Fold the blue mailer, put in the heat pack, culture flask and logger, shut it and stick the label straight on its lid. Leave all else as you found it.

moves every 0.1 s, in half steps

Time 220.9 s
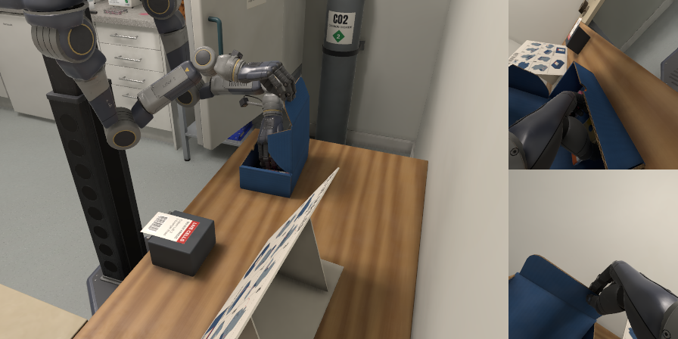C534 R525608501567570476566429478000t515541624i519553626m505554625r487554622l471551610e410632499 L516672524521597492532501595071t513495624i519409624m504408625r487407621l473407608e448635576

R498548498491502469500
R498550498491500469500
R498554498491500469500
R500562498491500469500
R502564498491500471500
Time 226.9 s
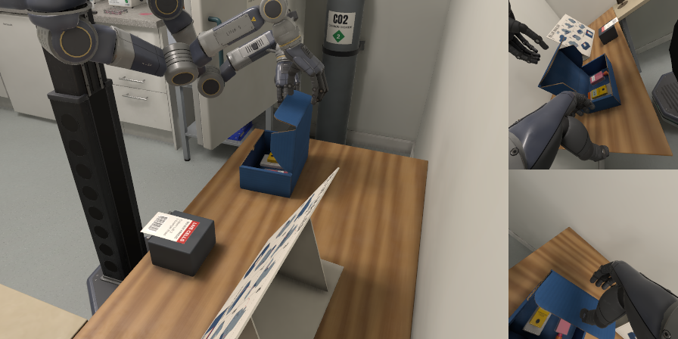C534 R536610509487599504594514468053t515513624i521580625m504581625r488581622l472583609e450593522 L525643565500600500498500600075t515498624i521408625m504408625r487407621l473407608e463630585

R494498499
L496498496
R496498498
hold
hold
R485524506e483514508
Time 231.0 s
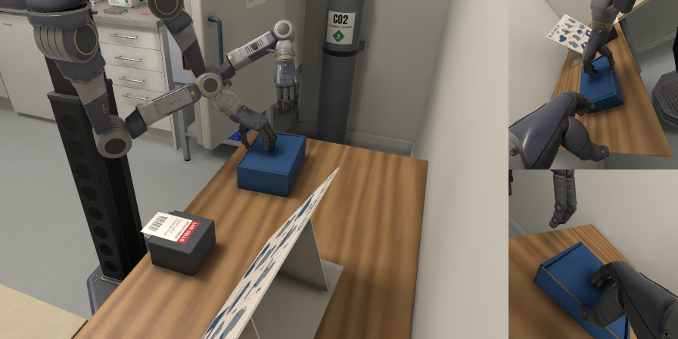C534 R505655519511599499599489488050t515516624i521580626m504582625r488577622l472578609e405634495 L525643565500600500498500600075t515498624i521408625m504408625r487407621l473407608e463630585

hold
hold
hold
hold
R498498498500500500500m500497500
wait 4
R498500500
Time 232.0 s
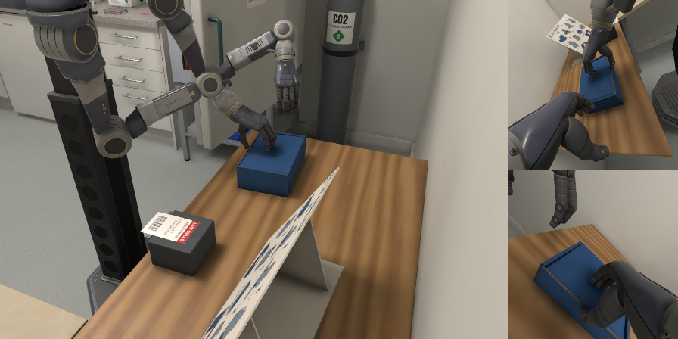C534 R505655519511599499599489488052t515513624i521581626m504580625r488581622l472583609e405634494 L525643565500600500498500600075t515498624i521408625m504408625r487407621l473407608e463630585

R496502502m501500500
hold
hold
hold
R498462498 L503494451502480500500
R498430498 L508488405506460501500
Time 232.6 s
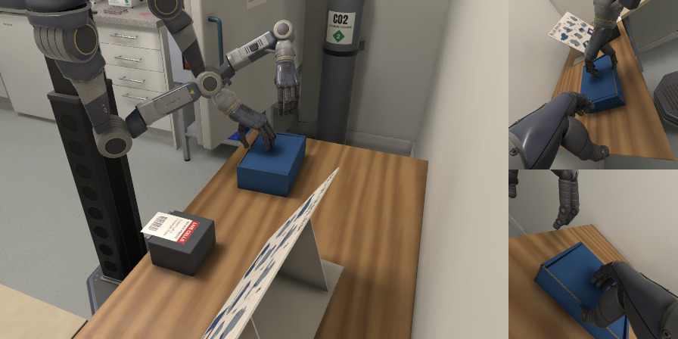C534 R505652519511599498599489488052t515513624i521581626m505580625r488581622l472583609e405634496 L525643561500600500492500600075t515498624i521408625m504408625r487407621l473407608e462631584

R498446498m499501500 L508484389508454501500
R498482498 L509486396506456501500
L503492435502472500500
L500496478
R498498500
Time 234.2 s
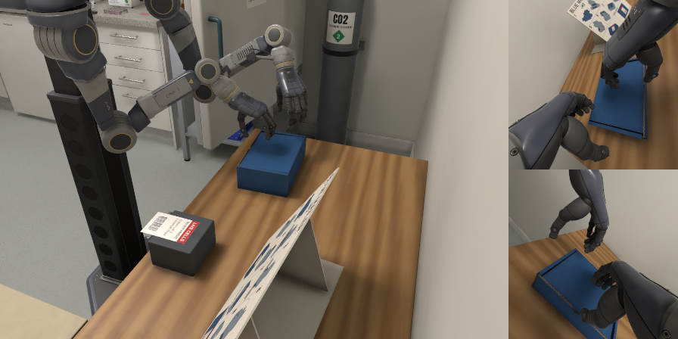C534 R504645519510599499599490488052t515513624i521581626m504581625r488581622l472583609e406633499 L527641541498600505463495593075t515498624i521408625m504408625r487407621l473407608e460632578

B466507500
R488494505 B455509500
B447511499
R496498502500500500500 B442511499
B443511499
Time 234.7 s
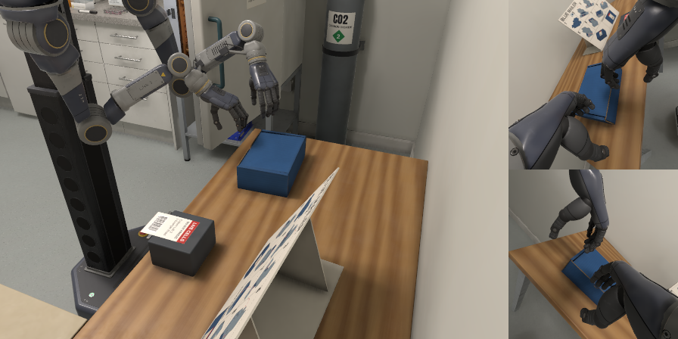C534 R481645533511599499599489488052t515513624i521581626m504581625r488581622l472583609e384633512 L503640555498600504463495593075t515498624i521408625m504408625r487407621l473407608e437632591

B447511500
B454510500
B464507500
B477504500
B490502500
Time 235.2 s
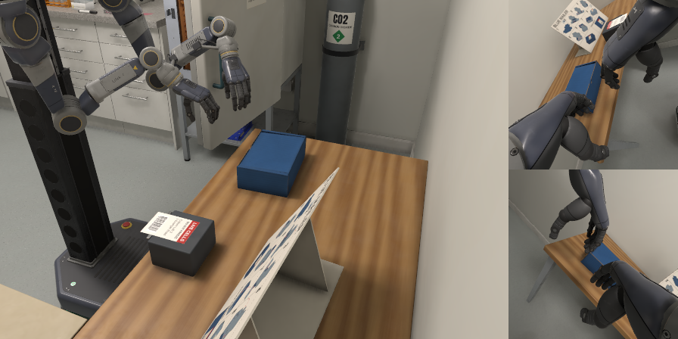C534 R460645545511599498599489488052t515513624i521581626m504581625r488581622l472583609e364632525 L483640567499600504463496593075t515498624i521408625m504408625r487407621l473407608e418632603

hold
hold
hold
hold
hold
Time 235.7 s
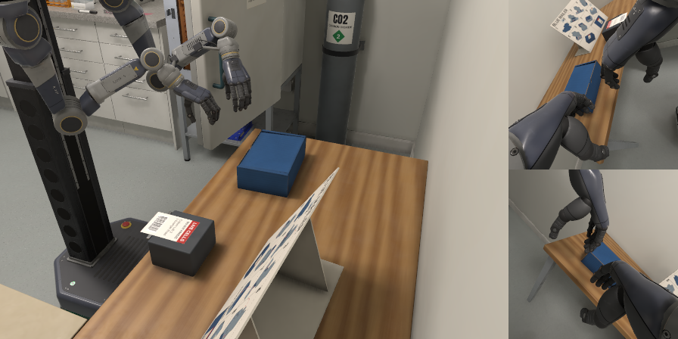C534 R461645544510599499599490488052t515513624i521581626m504581625r488581622l472583609e364632525 L484640566498600505463495593075t515498624i521408625m504408625r487407621l473407608e417632603

hold
hold
hold
hold
R485498457499502492500t500503500i500497500m500497500r500496500l500497500 L532498478t500496500i500504500m500503500r500504500l500503501
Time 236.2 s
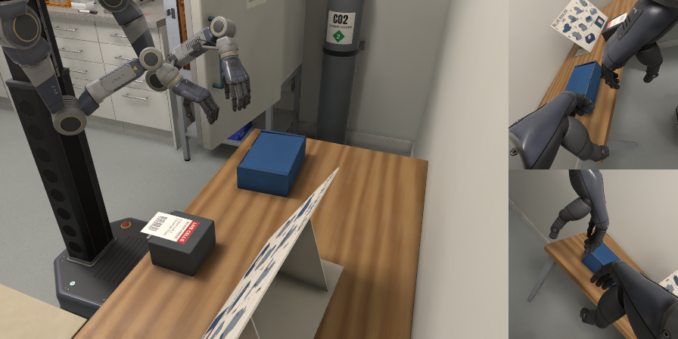C534 R461645544510599499599490488052t515513624i521581626m504581625r488581622l472583609e363632525 L484640566498600505463495593075t515498624i521408625m504408625r487407621l473407608e417632604

R473498416497506486500t500512500i500488500m500488500r500488500l500489500 L564498457t500494500m500502500
R471498401496506484500r500488500l500489500 L575498446t501481500i500510501m500505500
R473498402496506484500t500503500i500498500m500499500r500495500l501495500 L577498445t500495500i500503500m500502500
R472498404496506484500t501516497i500492498m500497499r500497500l501496500 L577498447t500503500i500499500
R472498406496506484500t500502500i500497500m500497500 L575498450
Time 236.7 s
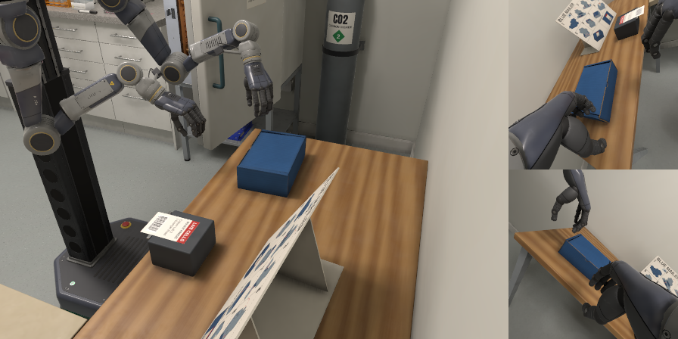C534 R454645519525597494595475483033t515524624i521571625m504573625r488570622l473573610e351636499 L504640553498600505463495593060t515488624i521415625m504412625r487411621l473412610e434622599

R472498404496506484500 L575498450i500498500
R472498404496506484500t500504500i500497500m500498500e443470400 L577498449
R472500404496506484500t502521494i500488497m500495498e438460406 L577498449
R474498404496506484500t500499501i501500500m500499500e436454424 L571498452
R474498404494508485500i500504501e433452443 L541498471500498498500
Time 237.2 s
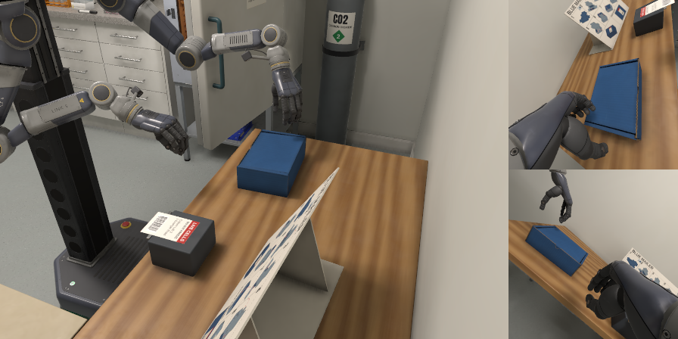C534 R448644492538592490589460479008t517540621i521560624m504565624r488568622l473570610e334627473 L525640540497600505463494593066t515494624i521412625m504412625r487411621l473412610e451605590

R472498406494508485500m500502501e433452461 L511496493
R472500408496506484500t499494501e433456479 L498498502
R472500408496506484500e439462495
R474500406494506485500e447470508
R474500404494506485500e456478519
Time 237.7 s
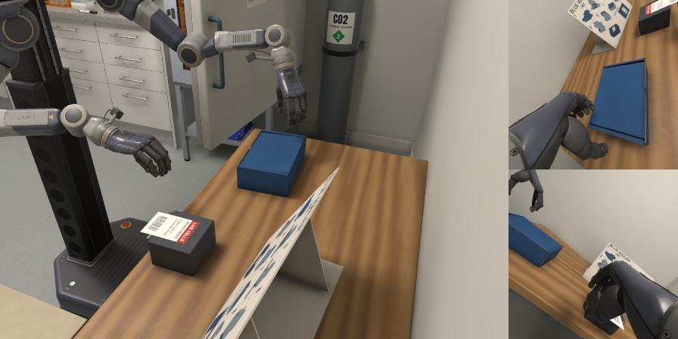C534 R441644465551584483581446476026t515527625i521567626m504567625r488568622l473570610e316615468 L527640539498600505462495592066t515494624i521412625m504412625r487411621l473412610e452604590

R474498406496506484500e465488526
R474498408496506484500e477496529
R474498408496508484500e487504530
R475498414496506484500
R484500447497504490500
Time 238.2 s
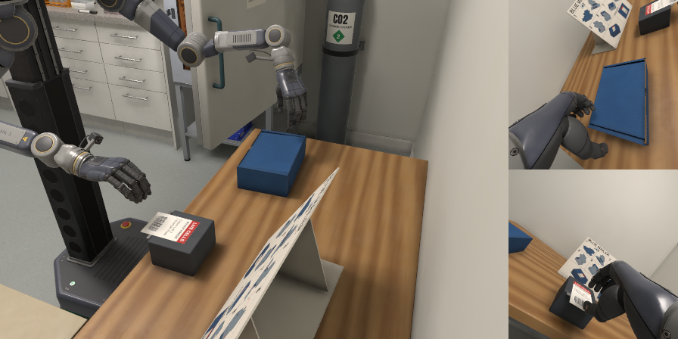C534 R435643439561575477571434473026t515527625i521567626m504567625r488568622l473570610e309614475 L527640539498600505462495592066t515494624i521412625m504412625r487411621l473412610e452604590

hold
hold
hold
hold
hold
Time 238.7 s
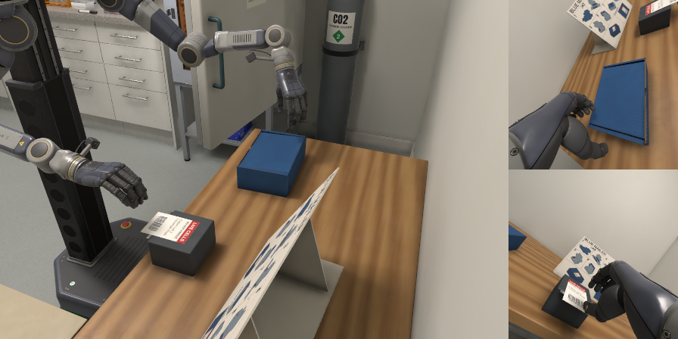C534 R434643437562575476569433473026t515527625i521567626m504567625r488568622l473570610e309614476 L527640539498600505462495592066t515494624i521412625m504412625r487411621l473412610e452604590

R500498504 L498498502
R501498506
hold
hold
R498528502494500485500
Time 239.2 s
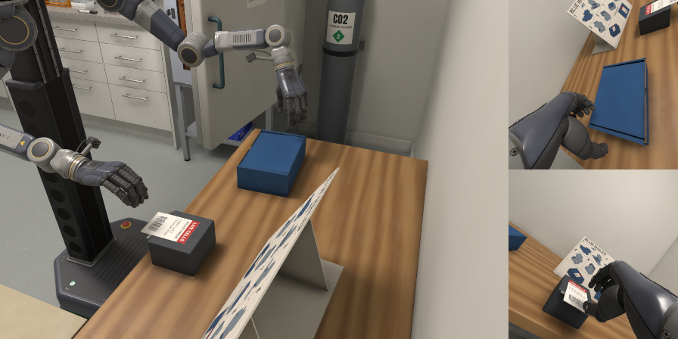C534 R435644437563573476569432474026t515527625i521567626m504567625r488568622l473570610e310615476 L527640539498600505462495592066t515494624i521412625m504412625r487411621l473412610e452604590

R502556502489500471500 L498498502
R510556501486498467500
R518548498487498469500
R527534493491500473500
R531516489494500479500
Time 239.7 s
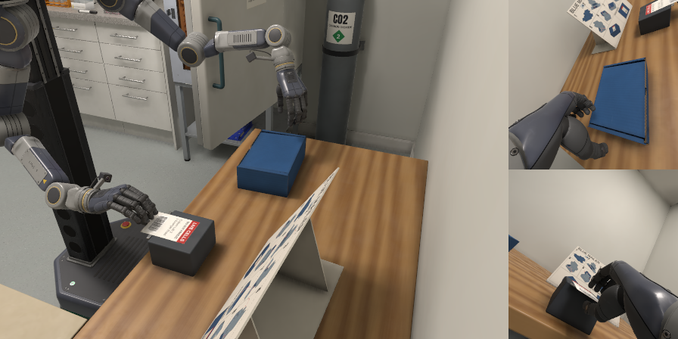C534 R440656436581549469546413482026t515527625i521567626m504567625r488568622l473570610e330632502 L527640539498600505462495592066t515494624i521412625m504412625r487411621l473412610e452604590

R517506492 L498498500
hold
R496498502500500500500
hold
Rt500505500i500495500m500496500r500495500l500496500
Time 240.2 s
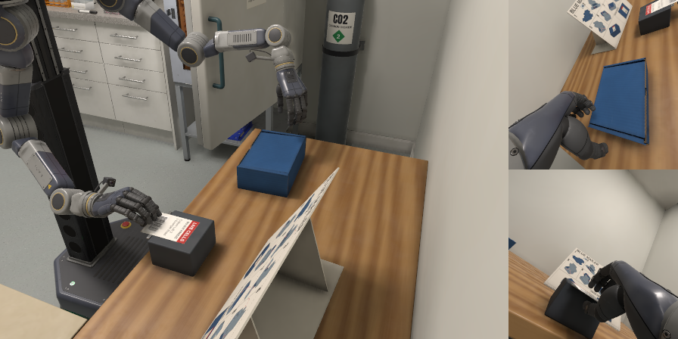C534 R442657435582547468544412483026t515527625i521567626m504567625r488568622l473570610e334633503 L527640539498600505462495592066t515494624i521412625m504412625r487411621l473412610e452604590

Rt500506500i500494500m500495500r500494500l500495500
Rt500506500i500494500r500494500l500495500
Rt500505500i500494500m500495500r500494500l500494500
Rt500505500i500494500m500495500r500494500l500494500
Rt500505500i500494500m500495500r500494500l500494500
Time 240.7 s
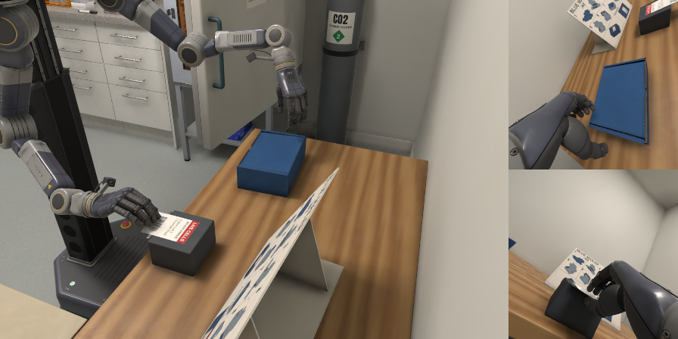C534 R442657435582547468544412483008t515535625i521558626m504559625r488558622l473561610e334633503 L527640539498600505462495592066t515494624i521412625m504412625r487411621l473412610e452604590

Rt500505500i500494500m500495500r500494499l500494500
Rt500505500i500494500m500495500r500494499l500494500
Rt500505500m500495500r500495500l500495500
Rt500505499i500498499m500495500
Rt500506498i500495498m500500499r500495500l500495500
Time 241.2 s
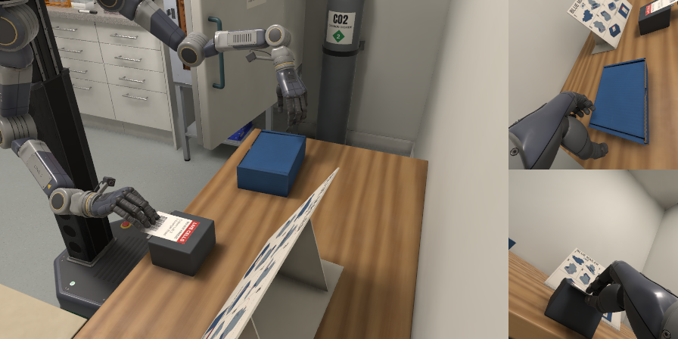C534 R442656435582547468544412483000t515538626i521553626m504554626r488552622l472553610e334633503 L527640539498600505462495592066t515494624i521412625m504412625r487411621l473412610e452604590

Rt501511496i500493497m500499498r500498499
Rt501515494i500493497m501499498r500498499
Rr500498499
Rt501514495r500498499
hold
Rt501513496m500499500
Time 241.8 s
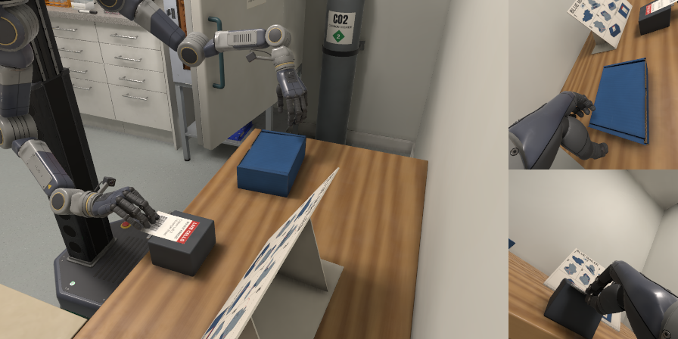C534 R442656435583547468543412483000t515539624i522551626m505553624r487551622l472550610e334633503 L527640539498600505462495592066t515494624i521412625m504412625r487411621l473412610e452604590

R500500502
R500484502500500498500
R498466502498500496500
R496450502497500492500
R494440505495500488500
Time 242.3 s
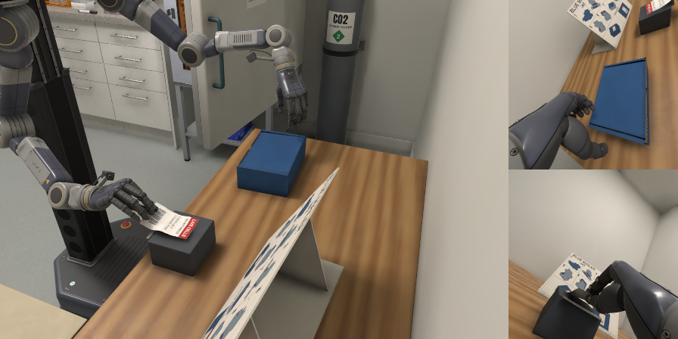C534 R442648435584543468540410484000t515540624i521550625m504554625r487549621l472550610e333633503 L528640539498600505462495592066t515494624i521412625m504412625r487411621l473412610e452604590

R497430510492500483500
R504428522492498481500i499496498m500497498
R529452543495498487500
R551480565497500492500
R562496574500500496500
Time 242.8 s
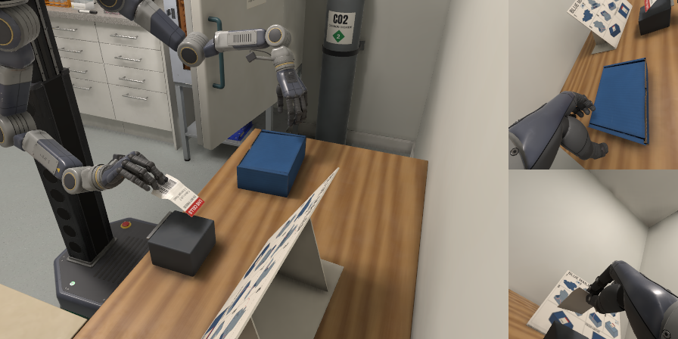C534 R450635446589530466529405489000t514540624i521550625m504554624r487549621l472550610e333633505 L527640539498600505462495592066t515494624i521412625m504412625r487411621l473412610e452604590

R565500578500498498500
R563504578
R562506576500498498500
R562506576
R563504578498498500500
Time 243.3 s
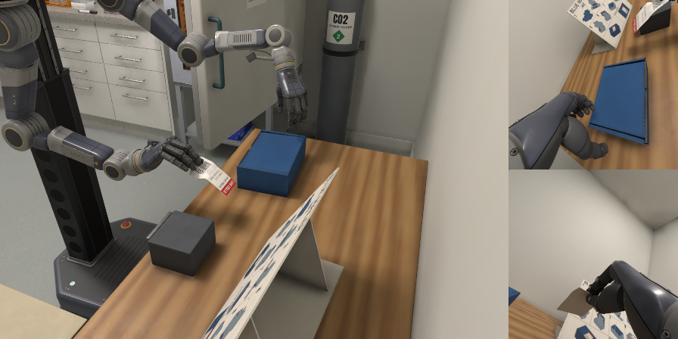C534 R468637467590529468527404490000t514540624i521550625m504554624r487549621l472550610e340635505 L527640539498600505462495592066t515494624i521412625m504412625r487411621l473412610e452604590

R563504578498498500500
R562504576t503511496i500497498m500496498
R562504576500498500500
R562504576500498498500
R562504576500498498500
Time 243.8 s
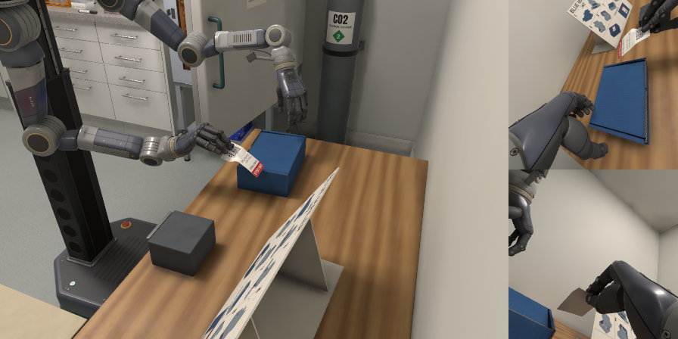C534 R487638489591528469527404491000t515540624i521550625m504554624r487549621l472550610e355636501 L527640539498600505462495592066t515494624i521412625m504412625r487411621l473412610e452604590

R562504576500498500500
R562504576500498500500
R562504576500498500500
R562504576
R558504570500498498500
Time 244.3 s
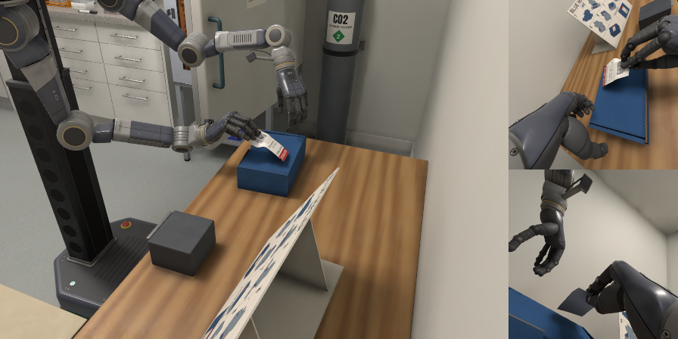C534 R505640510591528470526404491000t515540624i521550625m504554624r487549621l472550610e376634504 L527640539498600505462495592066t515494624i521412625m504412625r487411621l473412610e452604590

R533500543
R507498513
hold
hold
hold
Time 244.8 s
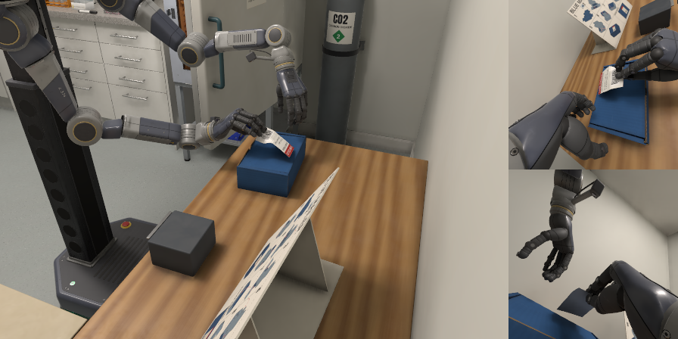C534 R508640514592527470526404491000t515540624i521550625m504554624r487549621l472550610e383631506 L527640539498600505462495592066t515494624i521412625m504412625r487411621l473412610e452604590

hold
R498500496
hold
hold
hold
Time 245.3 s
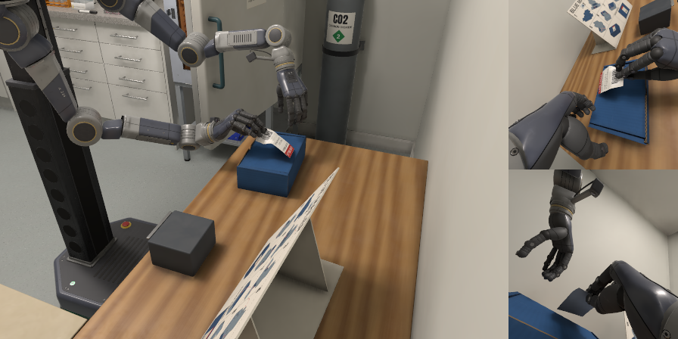C534 R508640513592527471526404491000t515540624i521550625m504554624r487549621l472550610e382632506 L527640539498600505462495592066t515494624i521412625m504412625r487411621l473412610e452604590

R498514498501504506500 L490512467
R498530498503506514500 L485522439
R494530501506504517500 L487516455
R490526501508502519500 L494502485
R488522505508500521500 L496498498
